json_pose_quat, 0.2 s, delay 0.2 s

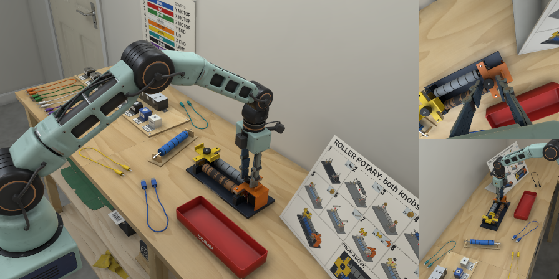R 653 -76 98, 0 0 -100, -16 -99 0, 37. Base. Camera -72 -739 888, 54 63 -56, 77 -64 2
{"arm": {"position": [0.653, -0.076, 0.098], "rotation": [0.001, 0.997, -0.082, 0.001], "gripper": 0.037}, "base": [0.000, 0.000, 0.000]}

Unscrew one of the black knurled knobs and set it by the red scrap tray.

{"arm": {"position": [0.653, -0.076, 0.099], "rotation": [0.001, 0.863, -0.505, 0.001]}}
